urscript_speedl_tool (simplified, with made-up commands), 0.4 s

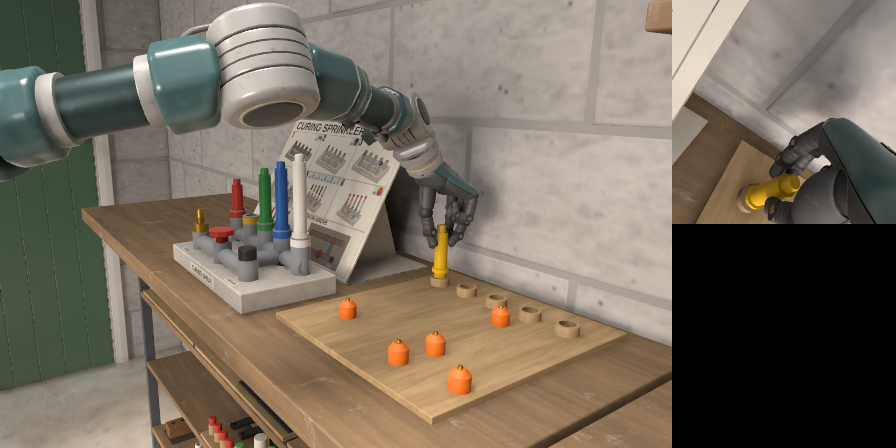R 175 232 891, 0 100 0, 85 0 53, 16, tips 15 30 124, 24 61 126, 7 62 125, -10 40 61, -21 40 55. Base. Camera 322, 0 23 97, 100 0 0

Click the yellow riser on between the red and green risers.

speedl(in_tool([0.032, -0.098, -0.151, 0.00, 0.00, -0.16]), a=5)
rq_move(252)
set_thumb([-0.001, 0.003, -0.002])
set_index([-0.001, -0.002, 0.000])
set_middle([0.000, 0.000, 0.000])
set_ring([0.000, 0.003, -0.005])
set_little([-0.002, 0.004, -0.006])
set_base([0.000, 0.000, 0.000])
